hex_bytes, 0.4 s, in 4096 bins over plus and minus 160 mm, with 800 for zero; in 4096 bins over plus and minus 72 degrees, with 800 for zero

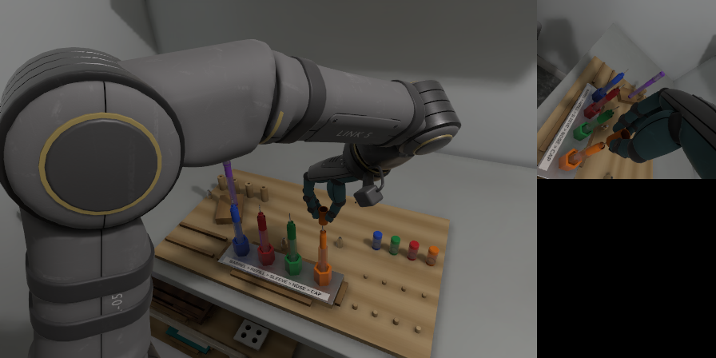R 54 361 395, -3 100 1, -74 -3 68, 8, tips 13 29 105, 20 48 106, 5 50 105. Base. Camera 1354, -5 59 81, 100 9 0

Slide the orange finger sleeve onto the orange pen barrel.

7FA7F794F80981D802FFF800800800800800800800800800800800800
